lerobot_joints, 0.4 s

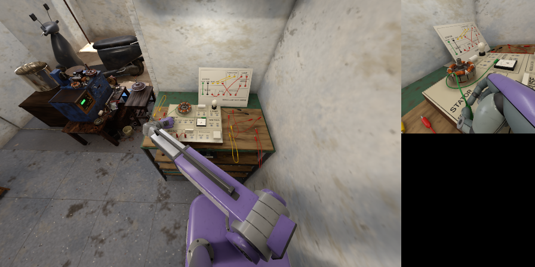R joints -48 77 186 -60 -70 154, 670 438 928, 70 26 -67, 34 -94 0, 0, tips 20 36 106, 19 56 103, 7 32 70, -8 28 65, -17 31 57. Torso joints 697. Base. Head 2 55. Camera 28 176 1666, 58 2 -82, 4 -100 0
{"j1.pos": -48.4, "j2.pos": 77.5, "j3.pos": 186.3, "j4.pos": -60.1, "j5.pos": -69.6, "j6.pos": 154.1, "grip.pos": 0, "thumb_x.pos": 20.1, "thumb_y.pos": 36.1, "thumb_z.pos": 105.6, "index_x.pos": 19.3, "index_y.pos": 56.1, "index_z.pos": 103.0, "middle_x.pos": 6.9, "middle_y.pos": 32.3, "middle_z.pos": 69.8, "ring_x.pos": -7.6, "ring_y.pos": 28.1, "ring_z.pos": 64.9, "little_x.pos": -17.0, "little_y.pos": 31.0, "little_z.pos": 56.8, "t1.pos": 696.6, "forward.pos": 0.0, "left.pos": 0.0, "turn_left.pos": 0.0, "pan.pos": 2.2, "tilt.pos": 54.6}

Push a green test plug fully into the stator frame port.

{"j1.pos": -48.4, "j2.pos": 77.5, "j3.pos": 186.3, "j4.pos": -60.0, "j5.pos": -69.6, "j6.pos": 154.1, "grip.pos": 2, "thumb_x.pos": 20.7, "thumb_y.pos": 29.1, "thumb_z.pos": 105.5, "index_x.pos": 18.3, "index_y.pos": 63.7, "index_z.pos": 103.9, "middle_x.pos": 6.9, "middle_y.pos": 32.3, "middle_z.pos": 73.8, "ring_x.pos": -7.6, "ring_y.pos": 28.1, "ring_z.pos": 67.8, "little_x.pos": -17.0, "little_y.pos": 31.0, "little_z.pos": 59.9, "t1.pos": 696.7, "forward.pos": 0.0, "left.pos": 0.0, "turn_left.pos": 0.0, "pan.pos": 2.2, "tilt.pos": 54.6}
